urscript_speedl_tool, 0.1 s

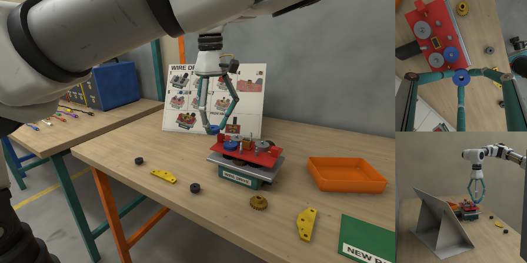R 32 239 535, 1 100 -1, -100 1 -7, 33, tips 0 -22 199, 20 12 199, -20 12 199. Base. Camera 1205, -2 42 90, 100 5 0

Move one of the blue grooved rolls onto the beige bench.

speedl(in_tool([-0.110, 0.172, 0.110, 0.03, 0.03, 0.29]), a=5)
rq_move(229)
set_thumb([0.000, 0.000, 0.000])
set_index([0.000, 0.000, 0.000])
set_middle([0.000, 0.000, 0.000])
set_base([0.000, 0.000, 0.00])
